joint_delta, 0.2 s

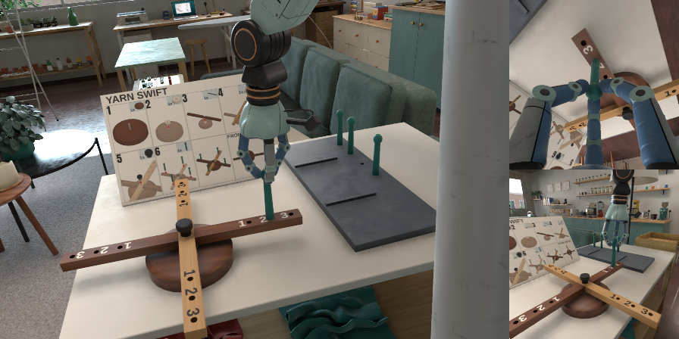R joints -28 23 107 -6 39 -84, 418 230 175, 6 3 -100, -44 90 0, 16, tips 0 -16 146, 14 8 146, -14 8 146. Torso joints 268. Base. Camera -224 371 531, 87 -16 -47, -23 -97 -9

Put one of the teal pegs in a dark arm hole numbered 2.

R500500500500500500498t500499500i501501500m499501500
